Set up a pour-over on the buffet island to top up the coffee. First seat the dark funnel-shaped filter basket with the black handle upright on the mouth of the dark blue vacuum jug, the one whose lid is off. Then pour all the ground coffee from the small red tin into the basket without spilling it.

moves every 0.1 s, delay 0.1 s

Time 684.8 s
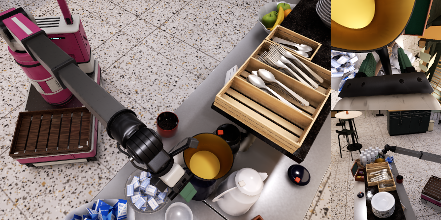C558 R508670292552577463554437444055e467639328

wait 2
R493490504
R487481509501501500500
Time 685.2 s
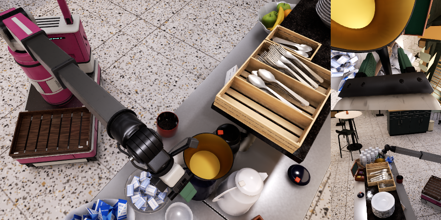C558 R508670292552577463554437444055e467639329

R480477521502506498500
R478481530504512496539
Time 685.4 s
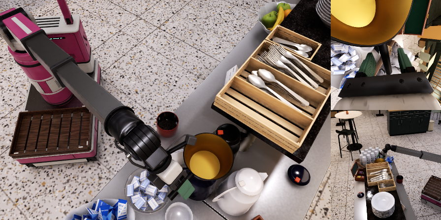C558 R505666295551577463553437443055e464634333

R479489538506517494500
R484499538508520493500
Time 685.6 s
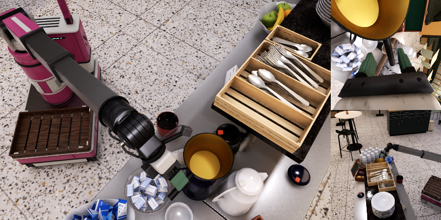C558 R502663300550577461547437438066e461633337

R487506539508522492500
R488508538508522491500
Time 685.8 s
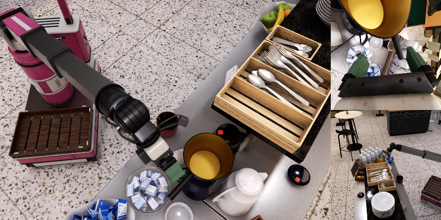C558 R499663308549577458534439429094e459633346

R489509538507522491500
R489510537507522491500
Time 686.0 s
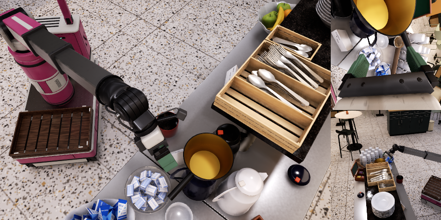C558 R496665316546576455519441421094e457635356

R490511537507522491500
R492512538507522490500
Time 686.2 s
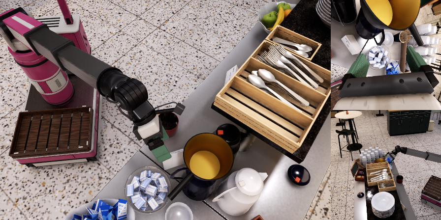C558 R494668326543575450498446416094e456639369

R493514539507522490500
R493515541507522490500
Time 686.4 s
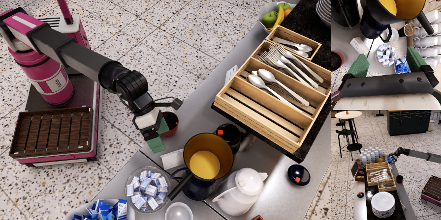C558 R493670332541575448485449415094e455641374

R494516541506522490500
R495517542506522490500
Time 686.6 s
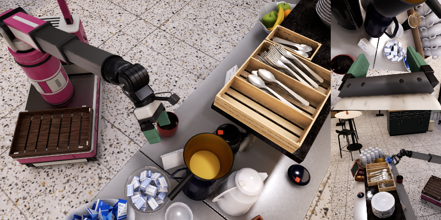C558 R491674343537574444464456418094e455646388

R497519543506521489500
R498520545505521489500
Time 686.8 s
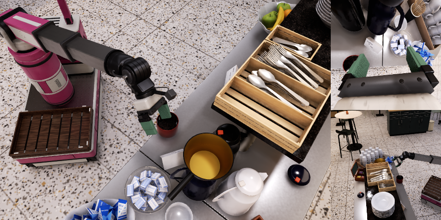C558 R491677349534574442452461421094e455648393

R499521545505522489500
R500522546505522489500
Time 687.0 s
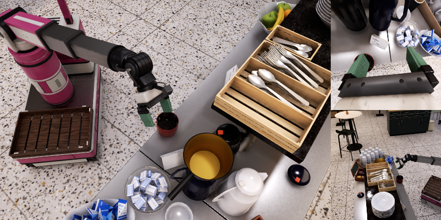C558 R491682361531573439435470431094e457655407

R501524547504521489500
R501525547504521489500
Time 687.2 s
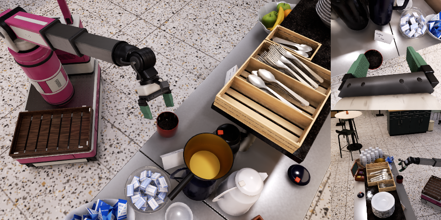C558 R491687370527573437422478441094e458660417

R502526546503521488500
R503527544503521488500
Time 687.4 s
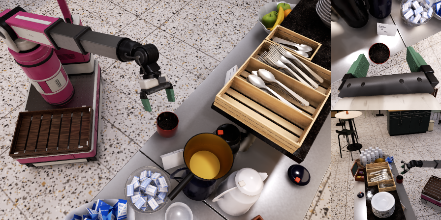C558 R491693380523572435413485453094e460665427

R503532538503518490500
R502534529502515492500
